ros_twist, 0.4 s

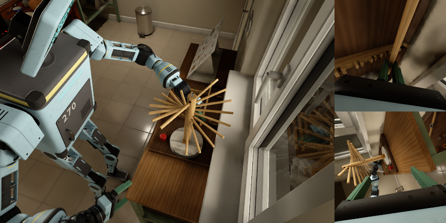R 405 -249 958, 42 83 -37, -17 -33 -93, 110. L 636 257 872, 67 -36 -65, 69 -2 72, 12. Base. Camera 641 -460 1815, -17 60 -78, 96 27 -1

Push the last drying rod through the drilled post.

right_twist: {linear: {x: 0.000, y: 0.000, z: 0.000}, angular: {x: 0.00, y: 0.00, z: 0.00}}
right_gripper: {position: 0.110}
left_twist: {linear: {x: -0.260, y: 0.008, z: 0.079}, angular: {x: 0.04, y: 0.05, z: -0.07}}
left_gripper: {position: 0.000}
cmd_vel: {linear: {x: 0.000, y: 0.000}, angular: {z: 0.000}}
